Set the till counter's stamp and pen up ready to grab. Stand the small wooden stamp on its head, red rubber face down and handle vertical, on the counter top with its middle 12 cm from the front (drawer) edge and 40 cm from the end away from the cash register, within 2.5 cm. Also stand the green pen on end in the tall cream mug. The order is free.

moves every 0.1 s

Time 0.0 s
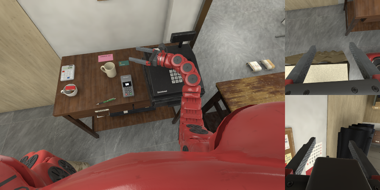C561 R484626390408511537462496407080e554638319 L321644284487590541598505521080e371601236

R501499499 L501498499
L502499502501500501500
L504502507502501503500
L508508515503501506500
L512513525505503509500
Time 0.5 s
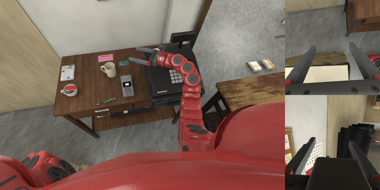C561 R484627390408511537462496407080e554638319 L321645286484589543598507520080e372602236

L519519536507504512500
L523522545510506514500
L529522551512507514500
L533521554514508513500
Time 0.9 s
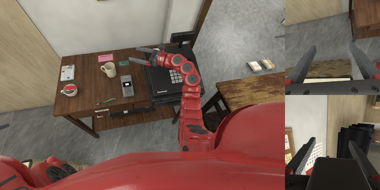C561 R484627390408511537462496407080e554638319 L327652298475583550597519516080e379613234

L535518554514509511500
L536516552514509509500
L537513551514508507500
L539512551513508505500
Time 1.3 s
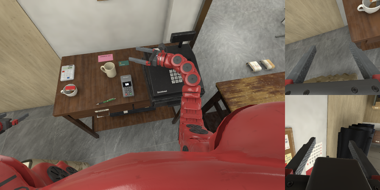C561 R483627390408511537462496407080e554638319 L337658315472572564595528511080e387623235

L540511552513507503500
L541510552512506502500
L541510552511505500500
L541510552510503499500
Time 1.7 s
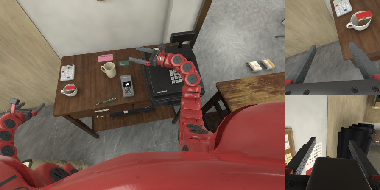C561 R483627390408511537462496408080e554638319 L350661332475562574595529508080e393632241

L539512551508501497500
L538513552507499497500e517516533
L537514552506498496500
L537514554505496496500
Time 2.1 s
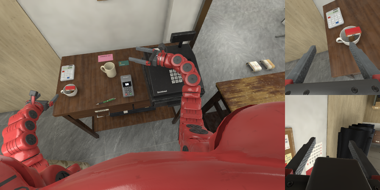C561 R483626390408511537462496408080e554638319 L361666349477557579596525510080e398638250

L535515551504495496500
L532514548503494496500e530521548
L525512539502494497500e531520543
L518509529e527517536
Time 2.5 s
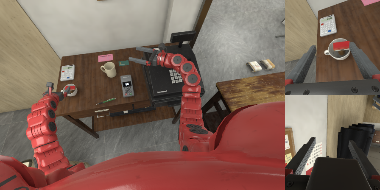C561 R483626390408511537462496408080e554638319 L371671364475555580597520516080e406644264

L511504517500497499500
L506501508
hold
hold
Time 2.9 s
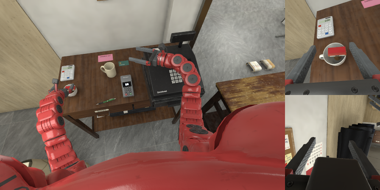C561 R484627390408511537462496408080e554638319 L374672369473555579596520519080e411646269

hold
R501499499
hold
hold
L501498498
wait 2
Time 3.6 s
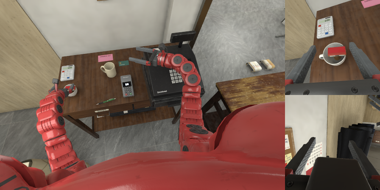C561 R484627390408511537462496407080e554638319 L374672369473555579596520519080e411646270

hold
L500500499
L500503500
L499508502501500500500e505506506
L498516506e508510510
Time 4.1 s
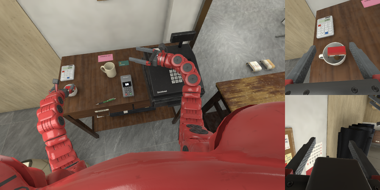C561 R484627390408511537462496407080e554638319 L374673369474555579596519519080e411646270

L497524510501500499500e508511514
L496530513
R500498499 L496535513
L496532511
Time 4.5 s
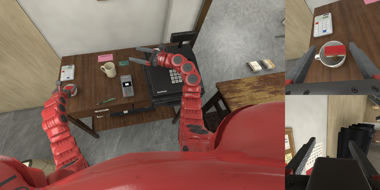C561 R484626390408511537462496408080e554638319 L373682373474555580597518518080e413650274

L497525509501500500500
L498515506
L499509503
hold
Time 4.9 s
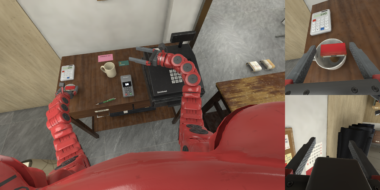C561 R484626390408511537462496408080e554638319 L372689375475554580597518519080e414651277

hold
L500500499
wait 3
L500499499
L500500500
L499500500500499500500
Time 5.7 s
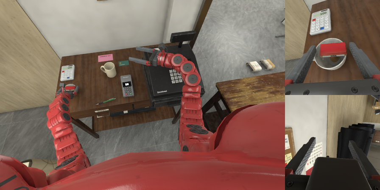C561 R484626390408511537462496407080e554638319 L372690376474554580597518519080e414651277

L499501500
L499501500
L499501500500499501500
hold
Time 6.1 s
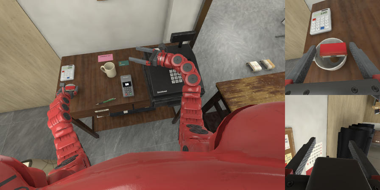C561 R484626390408511537462496407080e554638319 L371690376474554580596518519080e414651278

hold
hold
hold
L500499499501500500460
L500499499501500500460
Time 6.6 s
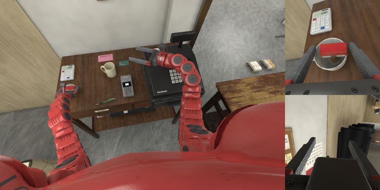C561 R484626390408511537462496407080e554638319 L371691376473554580596519520080e414652278

L500499499500500500460
L500498499500500500460
L500498499500500500490
L500498499500500500490
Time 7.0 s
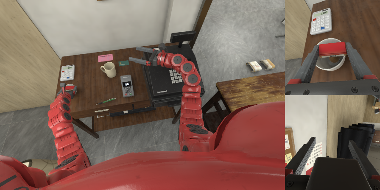C561 R484626390408511537462496407080e554638319 L371691376473554580596519520061e414652278

L500499499500500500490
hold
L500496499
L500491499
L500482499
L501471499
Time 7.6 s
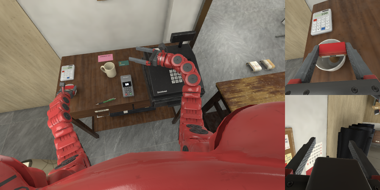C561 R484626390408511537462496407080e554638319 L371689376473554580596519520061e414651278

L501462499
L501457499
L500460498
L500467499
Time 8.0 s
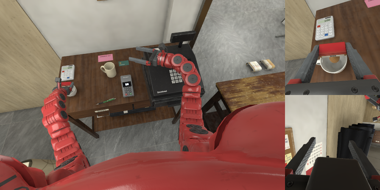C561 R484626390408510537462496407080e554638319 L371677376473554580596519520061e413647278

L500478499
hold
hold
hold
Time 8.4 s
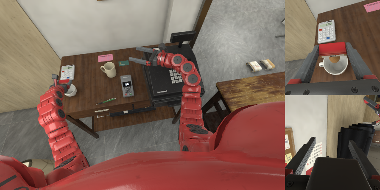C561 R484626390408511537462496407080e554638319 L371672376473554580596519520061e412646278

hold
Le497498499
Le494496497
L501499499e490492495
